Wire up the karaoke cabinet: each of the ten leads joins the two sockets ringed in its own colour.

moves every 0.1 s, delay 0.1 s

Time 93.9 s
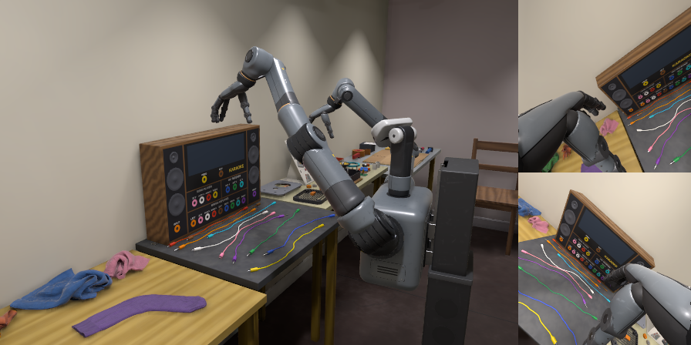C515 R562572685500600501410499545096t517487622i529606624m506607625r482607621e647587664 L478546606501600500589499455096t517513622i529394623m506393625r482393621e533555533

hold
R500499500 L500499500
R500495500e500495500 L500495500e500495500
R500490500e501489499 L500490500e499490499
R500485499e502484499 L500485499e499485498
R500482499e501481499 L500482499e500482499
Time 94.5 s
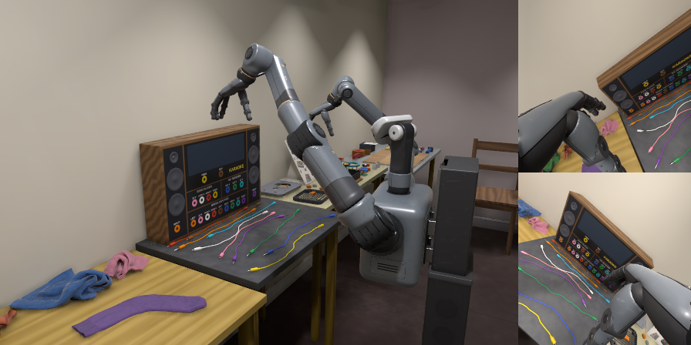C515 R562569685500600500410500545096t517487622i529606624m506607625r482607621e647585664 L478543607501600500589499455096t517513622i529394623m506393625r482393621e534552533

R500478499e497481502 L500478500e502480503
R500474500e492484505 L500475500e506480510
R500476501e493483504 L500476500e506480509
R500479501e498482501 L500479501e503481503
R500480499e500480500 L500480500e500480500
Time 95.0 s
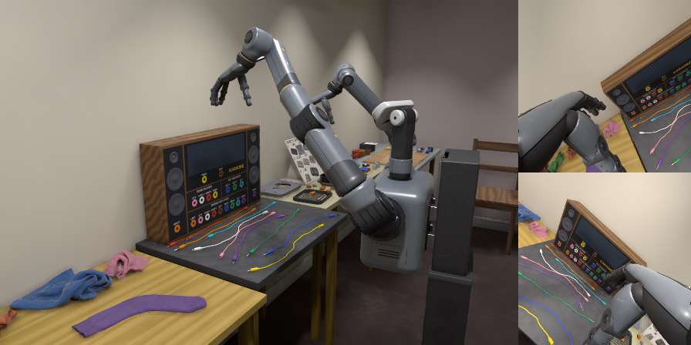C515 R562556685500600500410499545096t517487622i529606624m506607625r482607621e645575666 L478531607501600500589499455096t517513622i529394623m506393625r482393621e536542536

R500480498e501480500 L500479499e499479499
R500479499e501479500 L500479499e499479499
R500479500e500479500 L500479500e500479500
R500478500e499479500 L500479500e501480501
R500480500e500479500 L500479500e500480500
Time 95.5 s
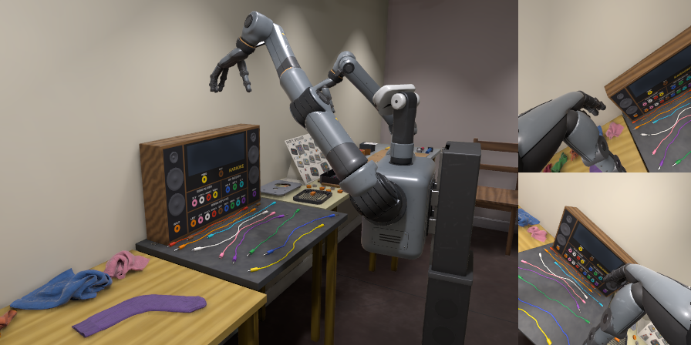C515 R562544684500600501410499545096t517487622i529606624m506607625r482607621e644564666 L478519606501600500589499455096t517513622i529394623m506393625r482393621e536530536

R500480500e500480500 L500479500e500480500
R500479500e500479500 L500479499e501479501
R500479500e501479499 L500480500e500479499
R500480499e501479500 L500480500e499479499
R500480499e500480500 L500479500e499480500
